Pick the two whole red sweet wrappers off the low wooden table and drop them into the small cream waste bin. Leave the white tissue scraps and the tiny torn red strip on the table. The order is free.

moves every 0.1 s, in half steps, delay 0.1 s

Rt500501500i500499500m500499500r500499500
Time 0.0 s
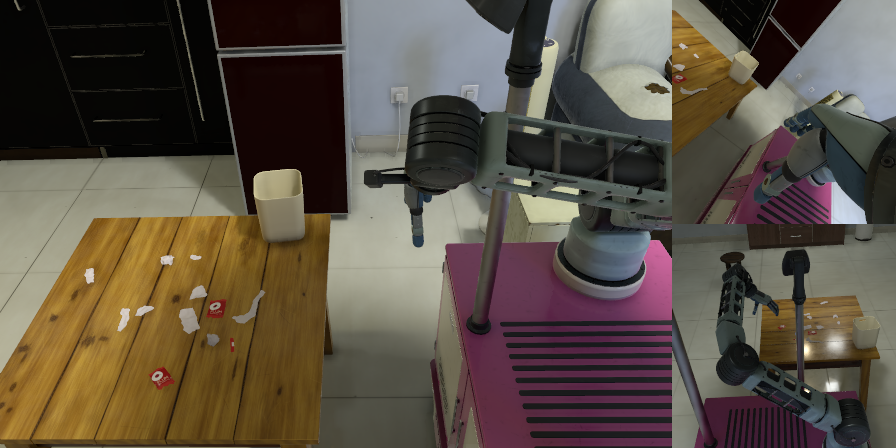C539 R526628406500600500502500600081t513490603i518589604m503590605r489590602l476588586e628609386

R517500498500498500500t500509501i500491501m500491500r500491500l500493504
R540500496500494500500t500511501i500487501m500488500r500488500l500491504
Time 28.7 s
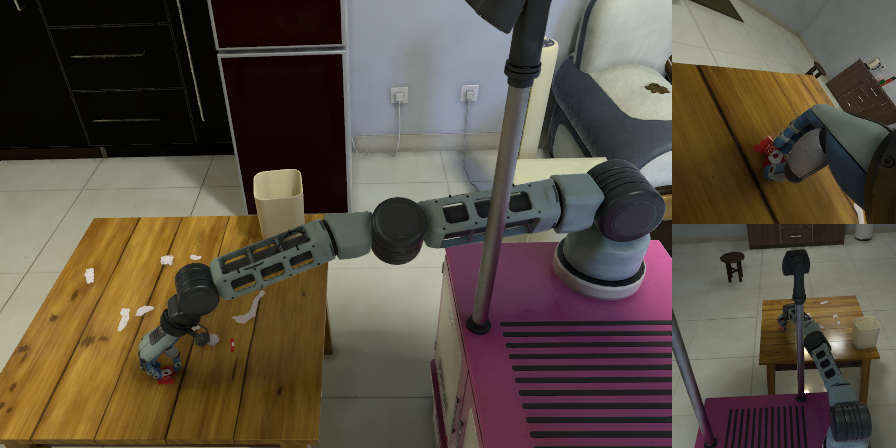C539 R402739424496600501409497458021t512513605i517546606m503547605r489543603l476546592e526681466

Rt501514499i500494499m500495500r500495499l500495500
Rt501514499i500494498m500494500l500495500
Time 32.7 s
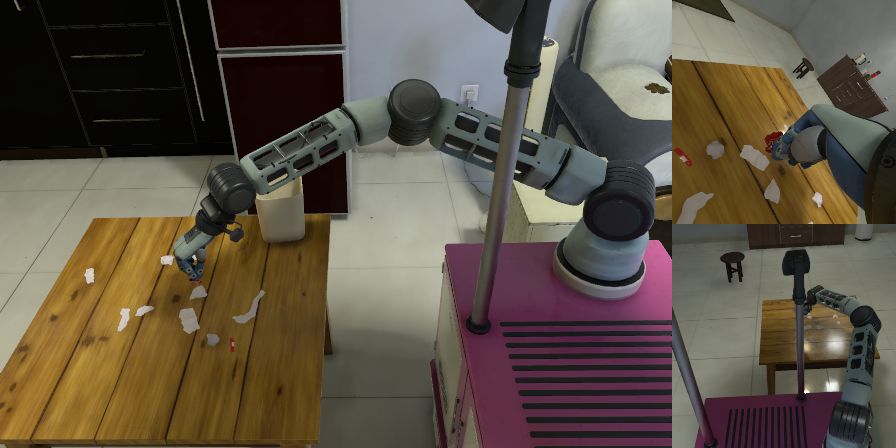C539 R421702465497600501408497461000t512536605i517542605m504540606r489538602l477540592e540638524

R542460592501504498500e548468570
R544462592
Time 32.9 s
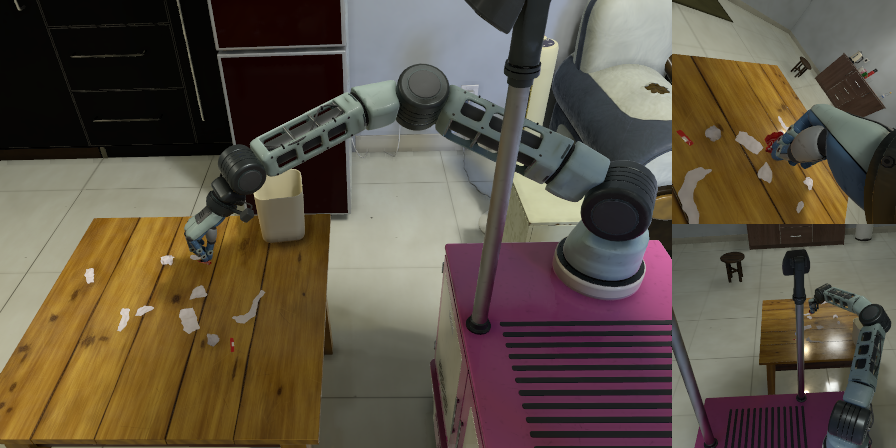C539 R425698475497600500408497462000t512536605i517542605m504540606r489538602l477540592e546634532

R544466592
R544470592501502498500
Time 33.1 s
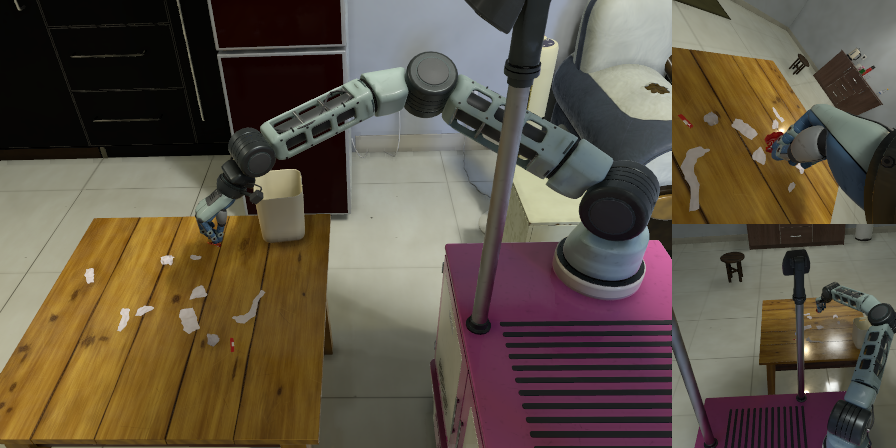C539 R430694486498600501407498463000t512536605i517542605m504540606r489538602l477540592e552631539

R544474592
R544480594501502498500e554494564
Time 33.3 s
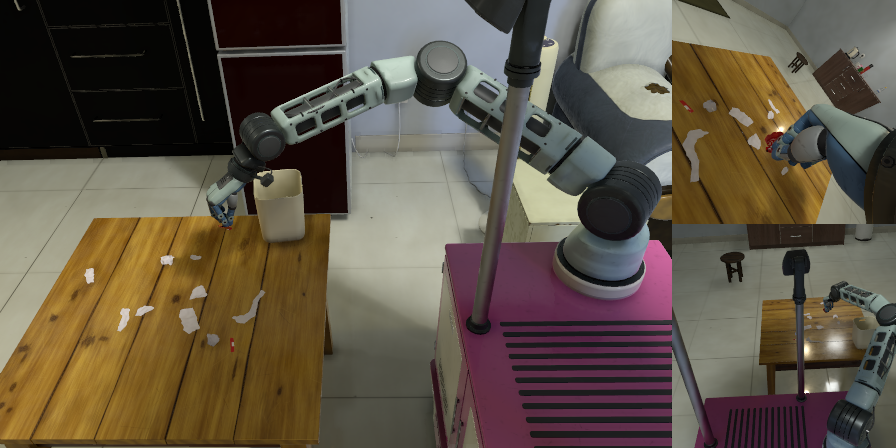C539 R434691496498600501407498464000t512536605i517542605m504540606r489538602l477540592e557628545

R545488596499502498500
R546496595498502499500
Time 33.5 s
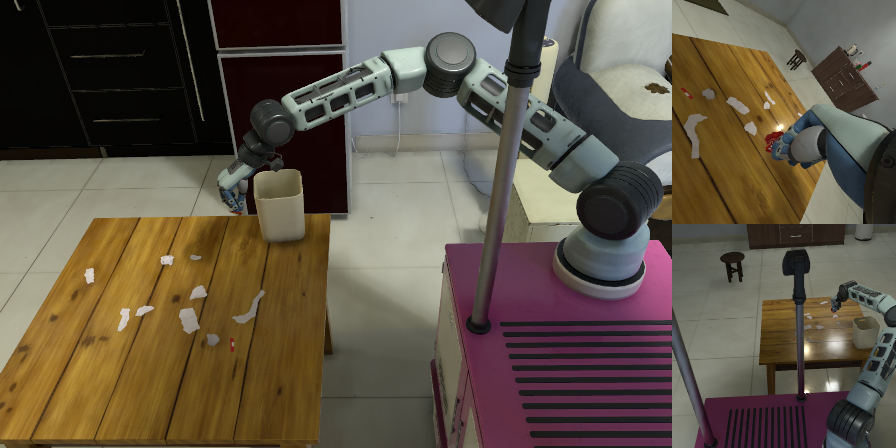C539 R439689507499600501407499464000t512536605i517542605m504540606r489538602l477540592e563629552

R546502595500502500500
R546512595501502498500e552512555
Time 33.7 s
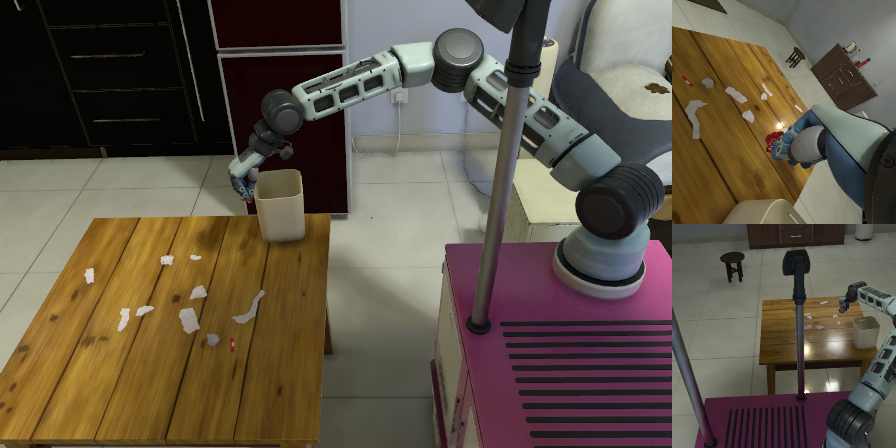C539 R444689517499600500406499465000t512536605i517542605m504540606r489538602l477540592e570628558

R544522592501502498500e548522554
R539534580500502500500e544524547
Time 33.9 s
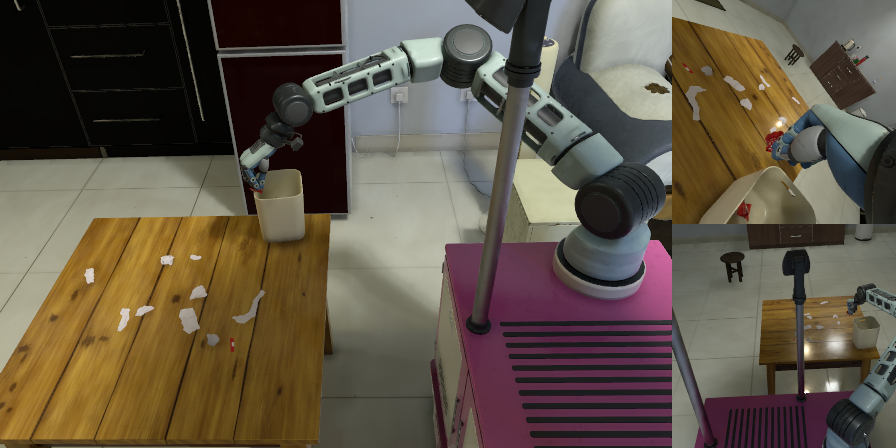C539 R449691528499600500406499466000t512536605i517542605m504540606r489538602l477540592e575631565

R535540573500502500500e537524541
R529540557501502498500e527524532
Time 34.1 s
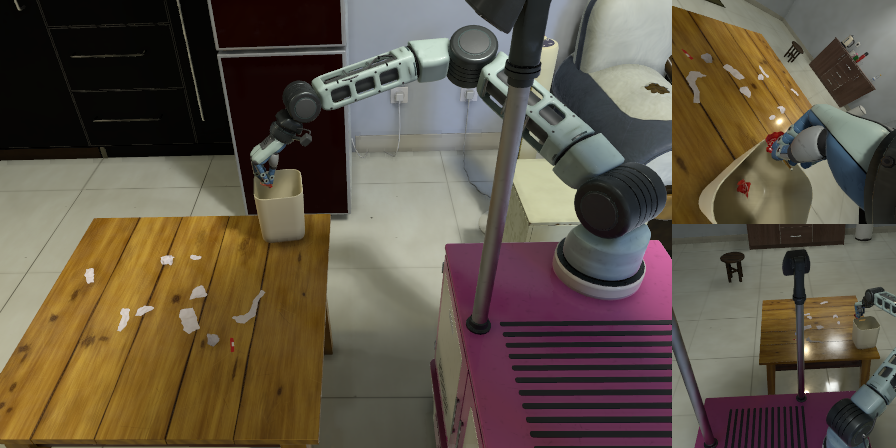C539 R452696537499600500406499467000t512536605i517542605m504540606r489538602l477540592e579633569

R518530536501502498500
R510516517
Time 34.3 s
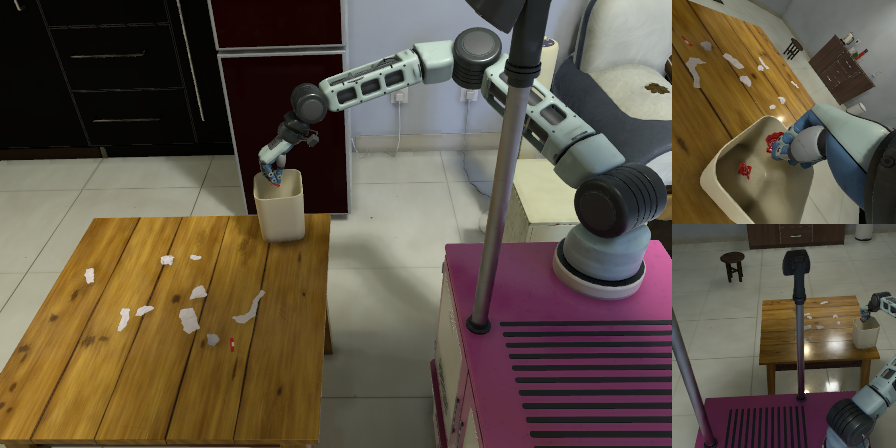C539 R455700542500600500406500467000t512536605i517542605m504540606r489538602l477540592e581636571

hold
hold
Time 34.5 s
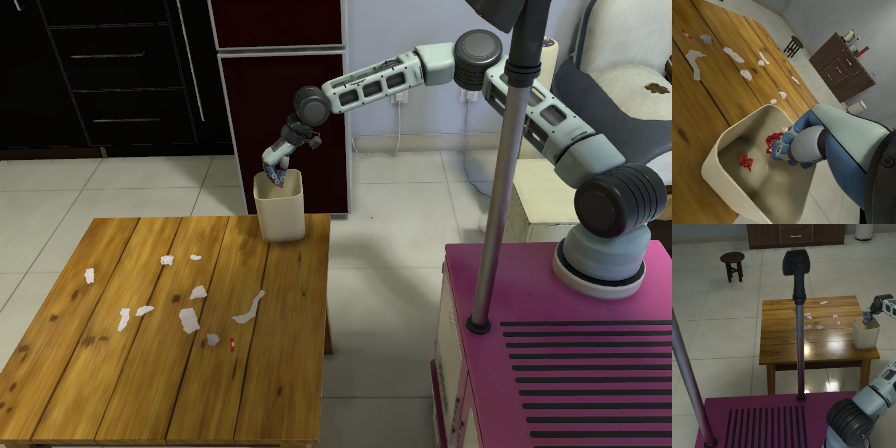C539 R456702544500600500405500468000t512536605i517542605m504540606r489538602l477540592e582636572

R501498498
hold
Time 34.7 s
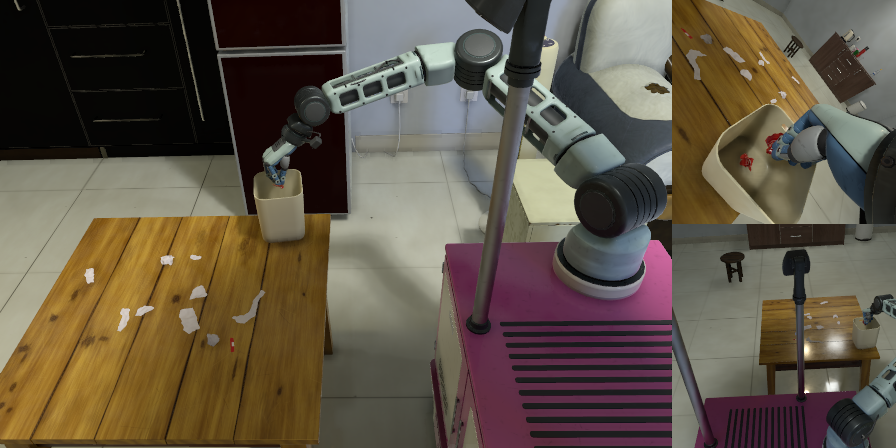C539 R456702544500600500405500468000t512536605i517542605m504540606r489538602l477540592e582636572

hold
hold
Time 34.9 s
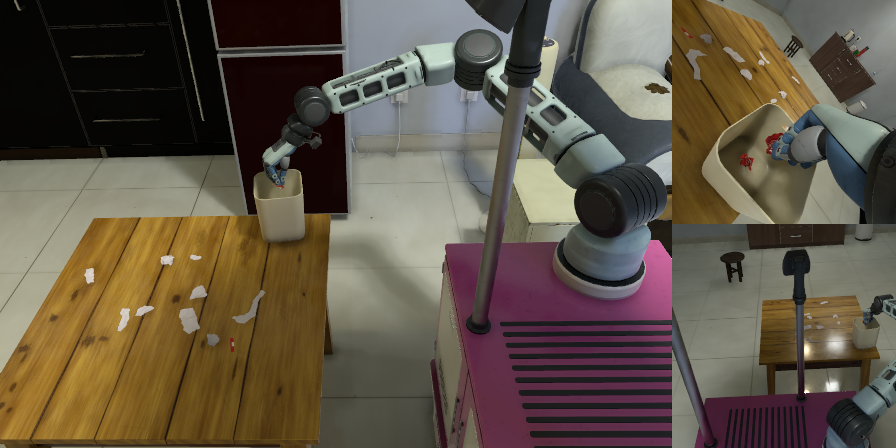C539 R456702544500600500405500468000t512536605i517542605m504540606r489538602l477540592e582636572

R499496496
hold
hold
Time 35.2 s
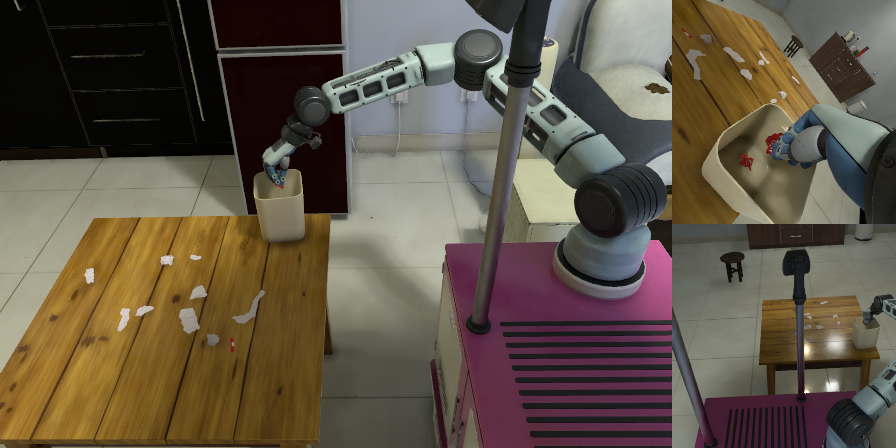C539 R456702544500600500405500468000t512536605i517542605m504540606r489538602l477540592e581636571

hold
Rt501512496i500495498m500497498r500502501l499502501
Rt500499499i501506501m499509500r499511502l498509501
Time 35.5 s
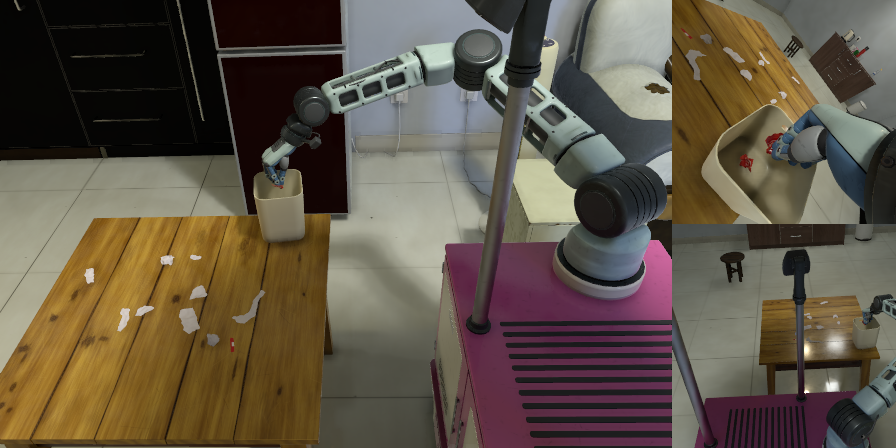C539 R456702544500600500405500468000t512536605i517542606m503540606r489539602l477540592e581636571

Rt500483500i501517501m500518500r498522502l498522501
Rt501481500i501520500m500520500r500523500l500523500
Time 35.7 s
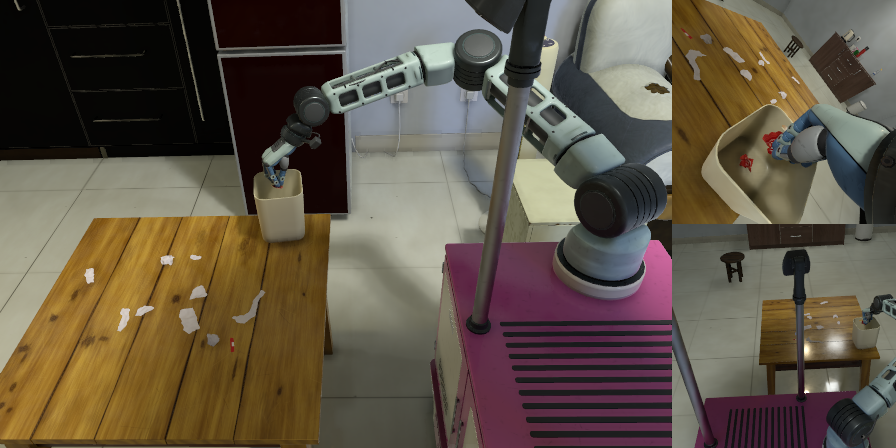C539 R455702544500600500405500468001t512534605i518547606m503547606r488548604l475548593e581636571

Rt500480499i500516499m501514499l501516499
Rt500489499i500509499m500510499r502508498l501507499
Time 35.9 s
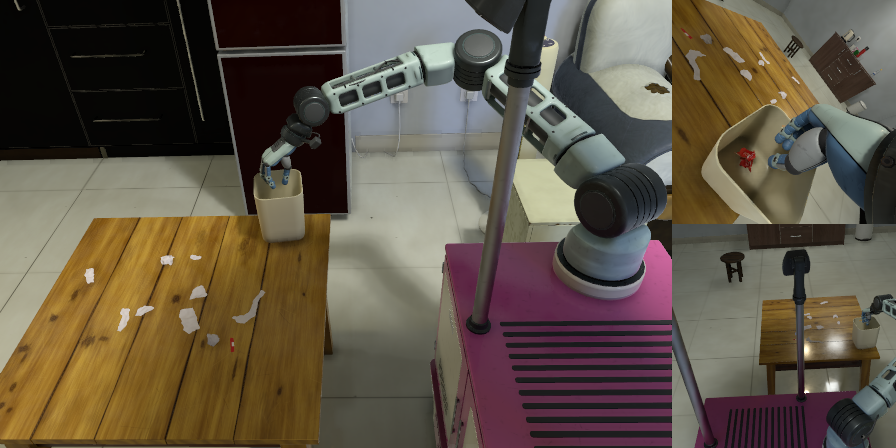C539 R455702544500600500405500468027t513520605i518561606m503559606r488562603l476563593e581636571

Rl501504499
hold
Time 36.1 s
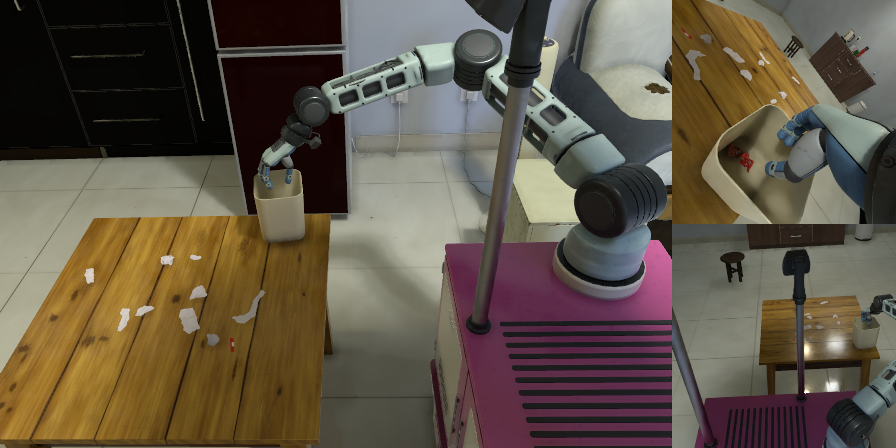C539 R456702544500600500405500468036t513515604i518564605m503563605r489564602l476565592e581636571

Rr500501500
hold
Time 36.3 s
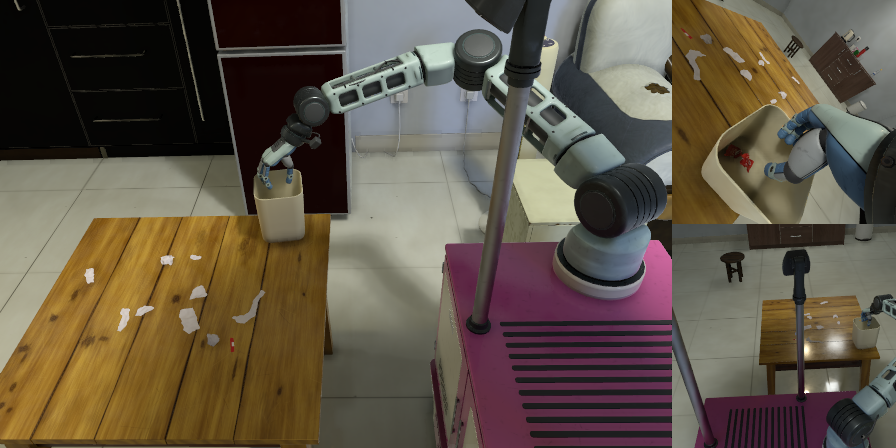C539 R456702544500600500405500468037t513514604i518564605m503564605r490565602l477566592e581636571

hold
hold
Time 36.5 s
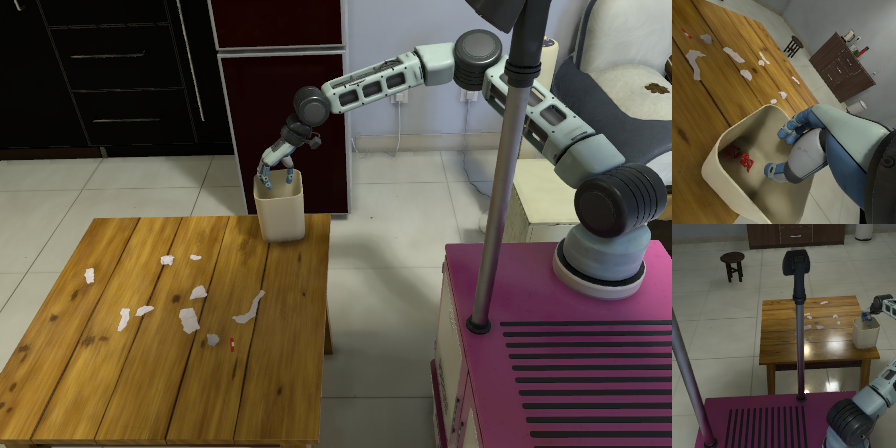C539 R456702544500600500405500468037t513514604i518564605m503564605r490565602l477566592e581636571

hold
hold
R502496499
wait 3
R509478498t500492500i500508500m500508500r500508500l500508500
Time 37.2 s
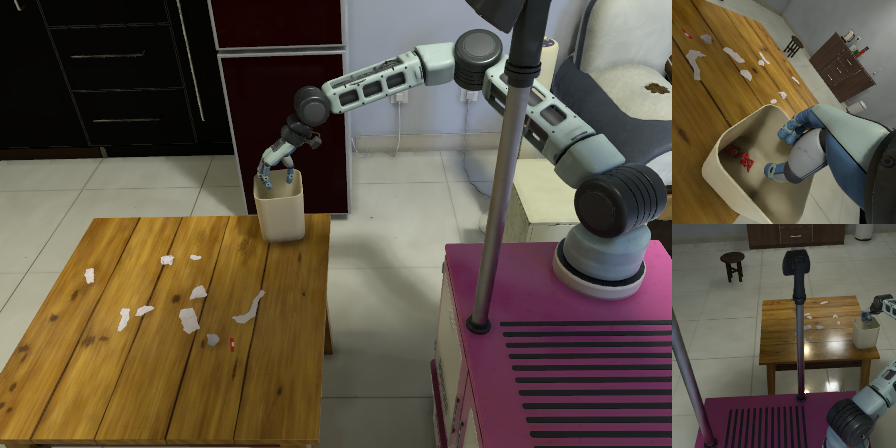C539 R456702544500600500405500468037t513514604i518564605m503564605r490565602l477566592e581636572

R518458494t500483500i500517500m500517500r500516500l500515497
R535446486t500477499i500523499m500524500r500523500l500519494
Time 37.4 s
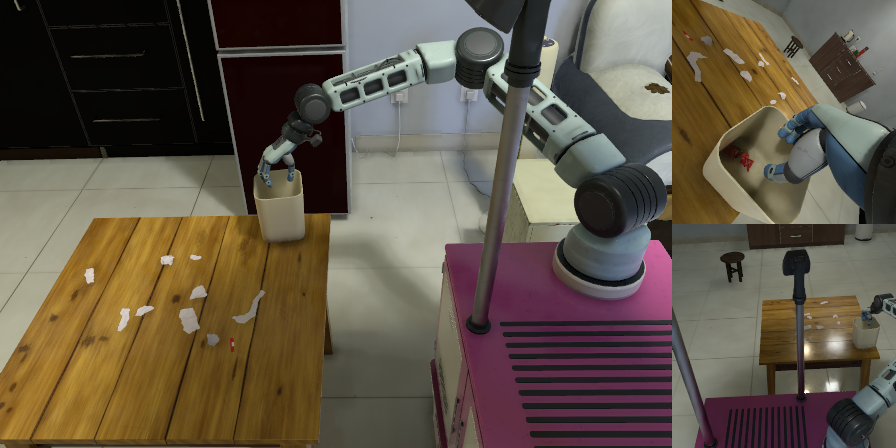C539 R457697543500600500405500468051t512508605i518572606m503571605r489572602l476574592e583633571

R553444479t500482499
R564444475i500509498e559448505
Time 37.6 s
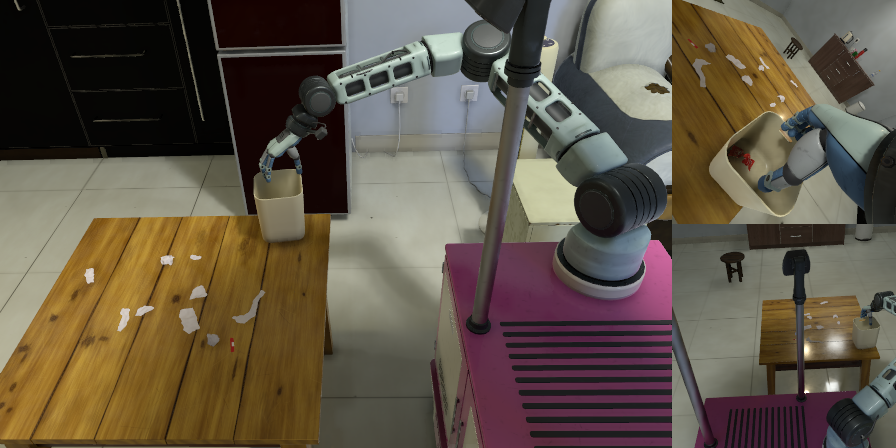C539 R463691541500600500405500468081t512493604i518587605m503587605r489587602l476585587e589627571

R567452474r500503500
R569456474l500501499
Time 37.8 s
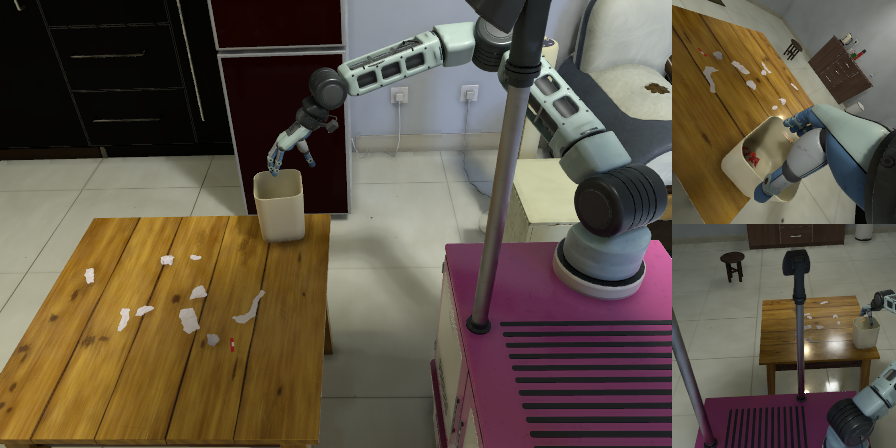C539 R470686539500600500405500468081t513490603i518587605m503589605r489589602l476587586e595621572

R562460477
R550468482
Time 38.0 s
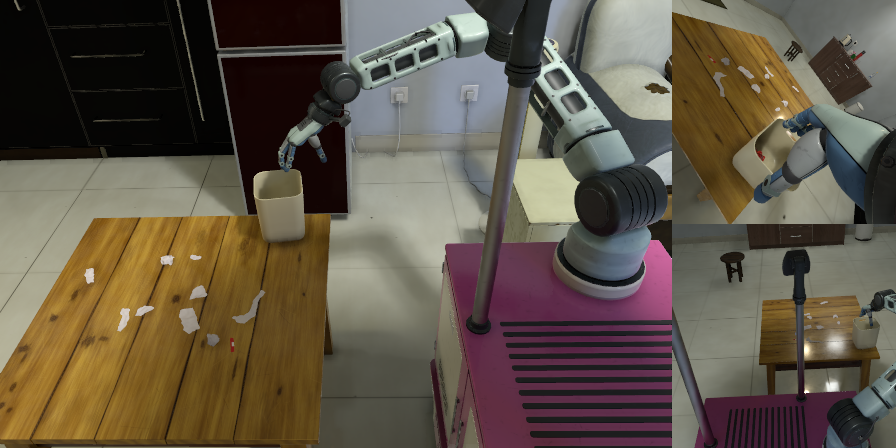C539 R477682536500600500405500468081t513490603i518586605m503589605r489590602l476587586e601616571

R535474486l500499501
R519486492
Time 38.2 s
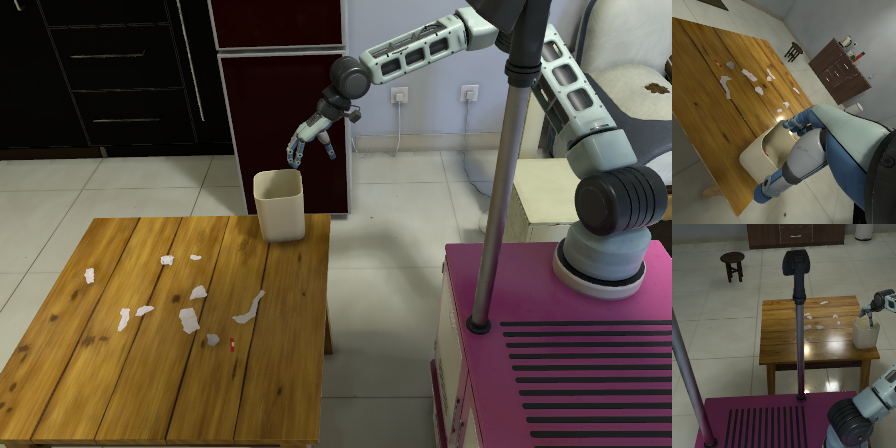C539 R481680535500600500405500468081t513490603i518586605m503589605r489590602l476588586e605613571

hold
Rl500501500
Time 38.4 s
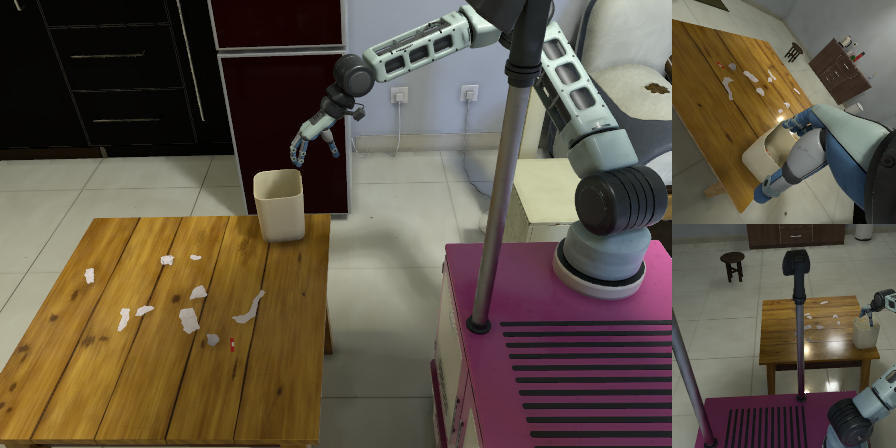C539 R482679535500600500405500468081t512490603i518586605m503589605r489590602l476587586e606612571

hold
hold
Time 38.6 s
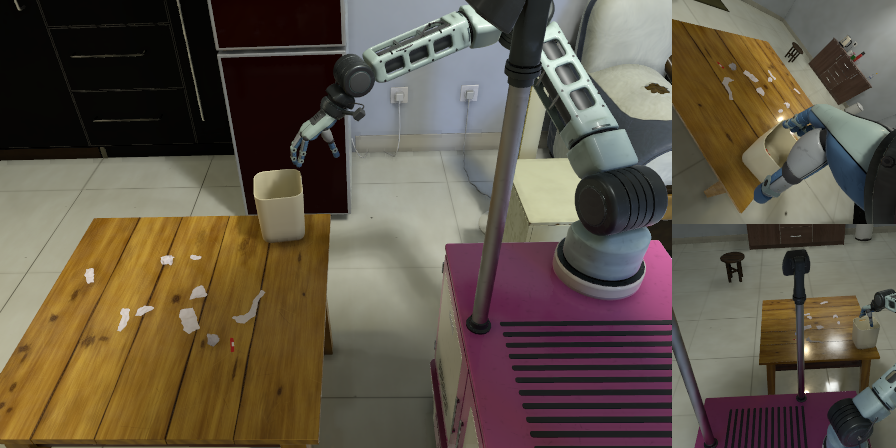C539 R482679535500600500405500468081t512490603i518586605m503589605r489590602l476587586e606612571

R501496498
hold
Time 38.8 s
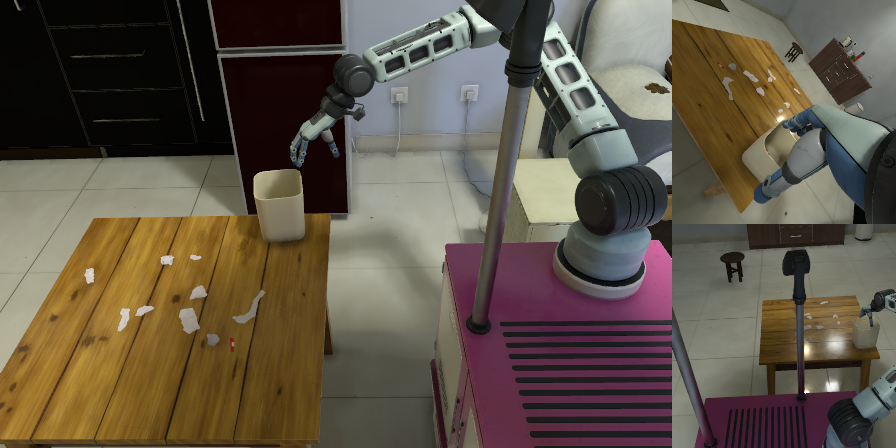C539 R482679535500600500405500468081t512490603i518586605m503589605r489590602l476587586e606612571

hold
hold
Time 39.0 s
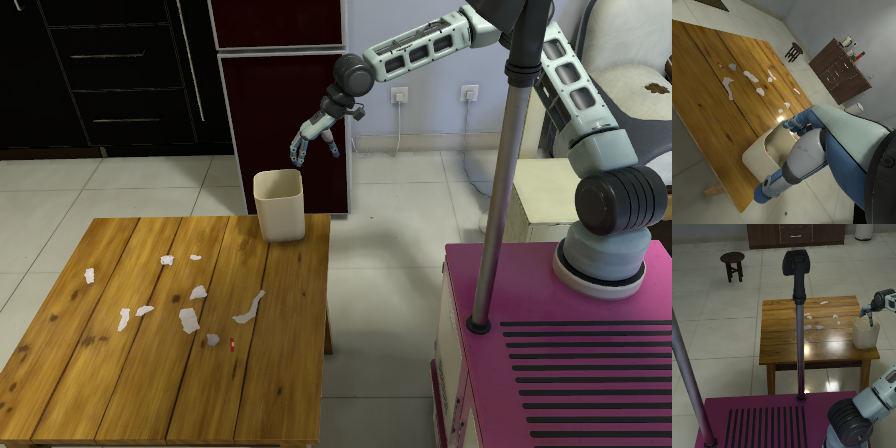C539 R482679535500600500405500468081t512490603i518586605m503589605r489590602l476587587e606612571

hold
hold
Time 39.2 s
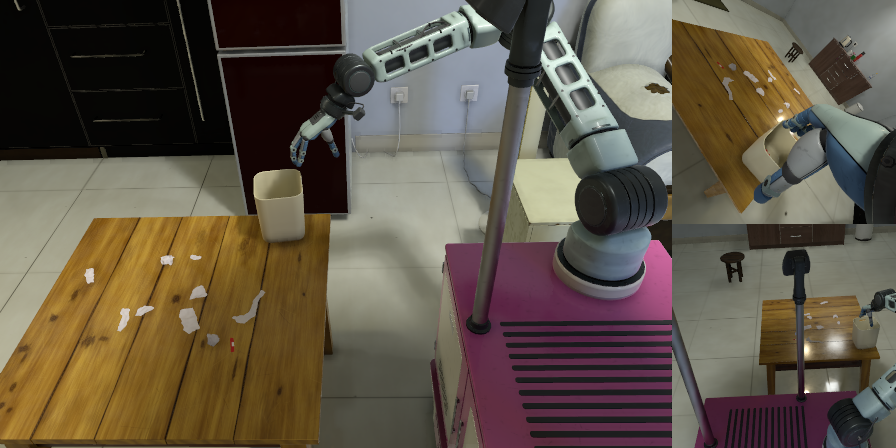C539 R482679535500600500405500468081t512490603i518586605m503589605r489590602l476587587e606612571

done
